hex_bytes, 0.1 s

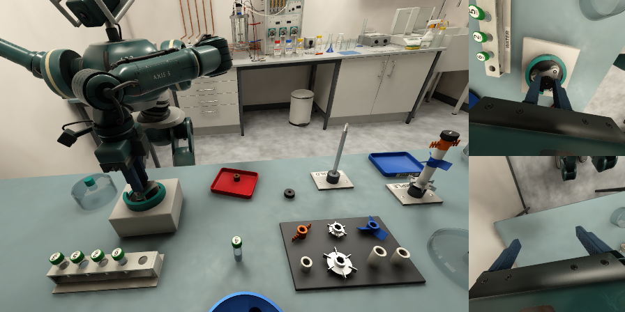R -807 120 544, 0 100 0, 100 0 3, 110. L -235 304 356, 0 100 1, -2 -1 100, 24. Base. Camera 1203, -4 57 82, 100 7 0

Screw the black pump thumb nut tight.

8008008008008008000008018038017FA816AC8E33800800800
